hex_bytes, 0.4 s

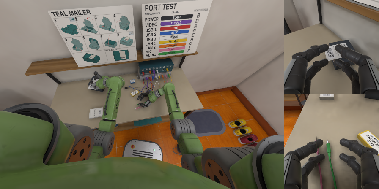R -14 707 359, -81 56 -15, -18 0 98, 34, tips 18 -25 146, 18 25 146, -18 25 146, -18 -24 146. L -342 548 444, -78 47 41, 47 0 88, 13, tips 18 15 146, 18 -14 147, -18 -15 147, -18 14 147. Base. Camera 735, 0 85 52, 100 0 0

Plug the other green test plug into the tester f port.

86C77086F7F88227F9BB180080080080080080080080C80D8007F37FE800800800800800800E5E800800800800800800800800800800800800800800800
